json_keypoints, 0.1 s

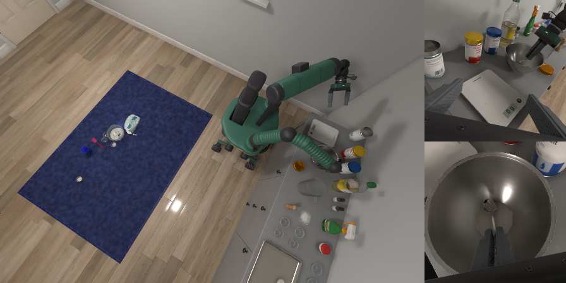R 527 -146 868, 17 40 -90, 89 -46 -4, 6. L 445 250 1015, 49 -69 -53, -82 -57 -1, 110. Base. Camera -111 -721 2012, -10 28 -95, 88 47 4
{"right": {"points": [506.7, -194.3, 976.1, 515.7, -140.0, 868.6, 538.9, -152.1, 867.6]}, "left": {"points": [386.2, 333.2, 1078.7, 391.4, 213.0, 1014.4, 497.8, 287.3, 1015.1]}, "base": [0.0, 0.0, 0.000]}

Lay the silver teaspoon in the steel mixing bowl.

{"right": {"points": [506.3, -194.7, 972.5, 518.0, -141.8, 864.9, 535.9, -151.2, 864.1]}, "left": {"points": [386.1, 333.3, 1078.6, 391.3, 213.0, 1014.5, 497.7, 287.3, 1015.0]}, "base": [0.1, 0.3, 0.000]}
